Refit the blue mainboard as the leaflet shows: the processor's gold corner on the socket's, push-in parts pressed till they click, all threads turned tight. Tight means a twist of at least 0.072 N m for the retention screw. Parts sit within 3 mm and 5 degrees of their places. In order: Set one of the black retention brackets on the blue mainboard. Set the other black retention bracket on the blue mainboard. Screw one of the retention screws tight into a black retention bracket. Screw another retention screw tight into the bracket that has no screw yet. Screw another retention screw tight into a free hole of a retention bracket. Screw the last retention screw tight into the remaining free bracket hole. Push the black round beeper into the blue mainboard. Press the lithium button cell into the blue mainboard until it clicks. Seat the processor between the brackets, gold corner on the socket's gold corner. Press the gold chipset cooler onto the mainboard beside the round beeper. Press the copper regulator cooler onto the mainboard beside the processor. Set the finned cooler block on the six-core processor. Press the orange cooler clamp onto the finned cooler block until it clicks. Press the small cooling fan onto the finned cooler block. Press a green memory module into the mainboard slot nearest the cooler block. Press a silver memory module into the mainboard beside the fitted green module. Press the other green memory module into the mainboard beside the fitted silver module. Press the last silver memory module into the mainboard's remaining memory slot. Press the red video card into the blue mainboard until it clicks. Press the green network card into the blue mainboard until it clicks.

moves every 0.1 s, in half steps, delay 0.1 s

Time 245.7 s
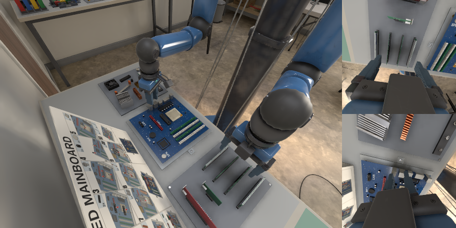C552 R487626370500600499542501591028e539574430 L557612296500600500438500579094e610575351

R458498554501464502500
R458500554501462502500
R458500554503462501500
R458500554503464501500
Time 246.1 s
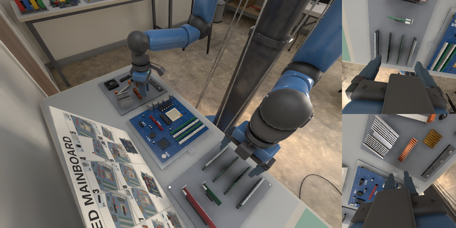C552 R476626383500600500512500599028e539575433 L557611296500600500438500579094e610575351

R458500554500464500500
R458500554500462500500
R457500552501462502500
R457498552501464502500
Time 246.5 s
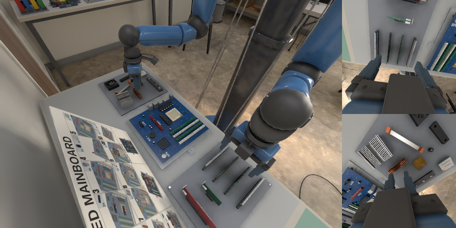C552 R468626393500600499487501599028e537575434 L557612296500600500438500579094e610575351

R458498554500464500500
R458500554500462500500
R458500554503462501500
R456498554503462501500
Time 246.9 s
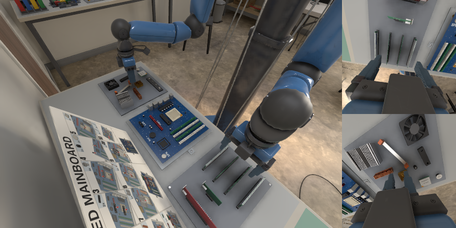C552 R458626407500600500456500590028e533574434 L557612296500600500438500579094e610575351

R458500554500464500500
R459500551500464500500
R468500541501466502500
R476504530501470502500
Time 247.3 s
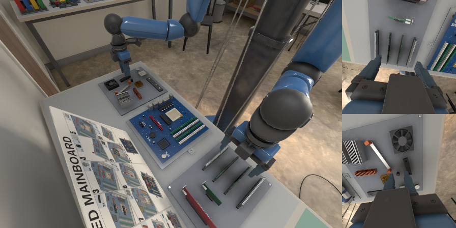C552 R449626418500600499434501575028e527573435 L557611296500600500438500579094e610575351

R482518523501482502500
R487532519
R493532510
R497522503
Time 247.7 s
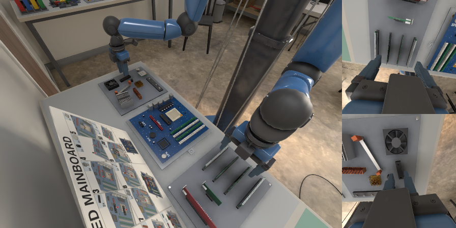C552 R446632421500600500428500569028e525573435 L557612296500600500438500579094e610575351

R500510500500500500500
hold
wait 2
R500500500
hold
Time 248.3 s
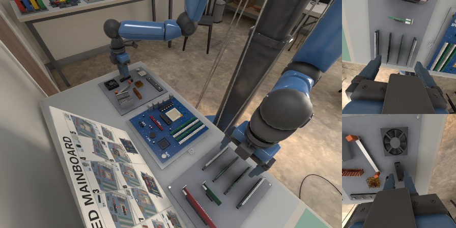C552 R446633421500600500428500569028e525573435 L557612296500600500438500579094e610575351

hold
R500512500
R499526498
R499526498
R500518500
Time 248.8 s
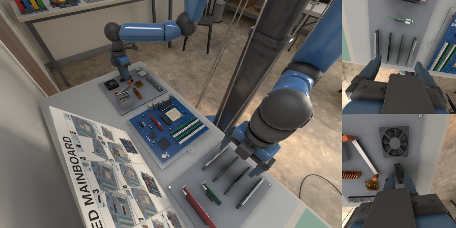C552 R446637421500600500428500569028e525572435 L557612296500600500438500579094e610575351

hold
R501502502
R500500500500500500482
hold
hold
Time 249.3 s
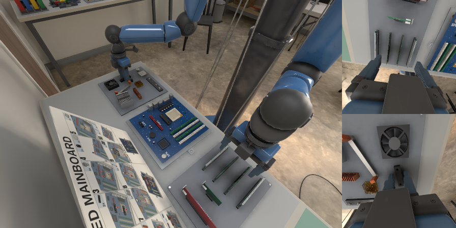C552 R446639421500600500428500569028e524572435 L557611296500600500438500579094e610575351

hold
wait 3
R501500502500500500494
hold
hold
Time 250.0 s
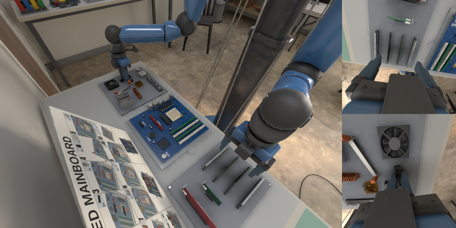C552 R446639421500600500428500569015e524572435 L557612296500600500438500579094e610575351

hold
R500484500
R501466497
R509448491
R520438487
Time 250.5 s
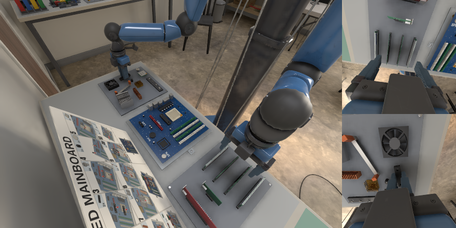C552 R446634421500600500428500569015e526573435 L557612296500600500438500579094e610575351

R529452481502488499500
R536474473501476497500
R546488465499470498500
R558496457500464500500
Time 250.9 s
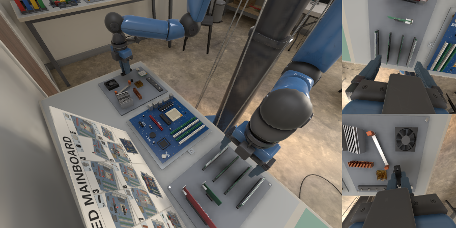C552 R452625417500600500422500563015e529573435 L557612296500600500438500579094e610575351

R564500452500462500500
R568500450499462498500
R570500450497462499500
R570500450498462501500
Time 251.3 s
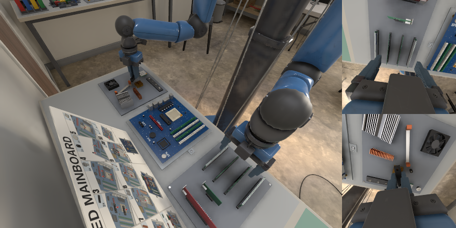C552 R467624405500600500406500535015e541575437 L557612296500600500438500579094e610575351

R569500448500464500500
R569500448499464498500
R567500449499462498500
R568500450499462498500
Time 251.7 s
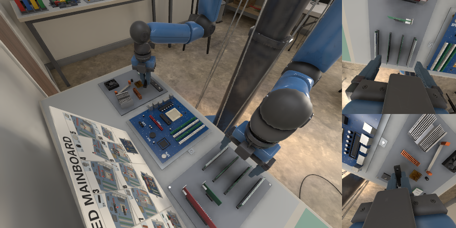C552 R482624394500600500400500508015e548575440 L557612296500600500438500579094e610575351

R570500450499464498500
R570500450499464498500
R569500448500462500500
R569500448500462500500
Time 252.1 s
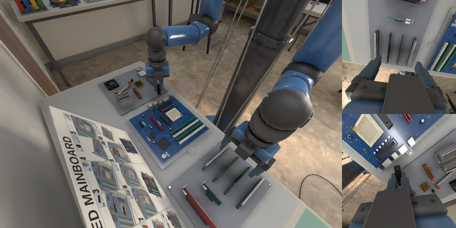C552 R498624383500600501402500479015e549575443 L557611296500600500438500579094e610575351

R569500448497462499500
R567500449499462498500
R563500450499464498500
R557500455499466498500
